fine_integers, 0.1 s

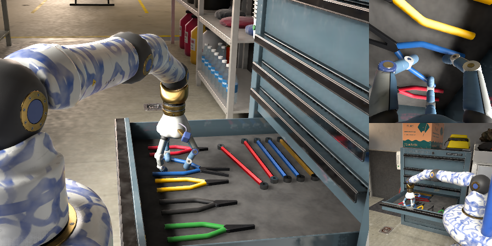R 702 -28 16, 0 0 -100, -13 99 0, 58, tips 0 -37 147, 31 18 147, -33 20 146. Camera -369 -342 574, 90 24 -36, 27 -96 2
70246,-2781,1565,2033,-31328,3,5828,0,-3664,14693,3109,1830,14655,-3340,1957,14620

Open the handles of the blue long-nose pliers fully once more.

70252,-2777,1635,2029,-31313,-7,7973,0,-4624,14689,4116,2344,14641,-4400,2505,14614
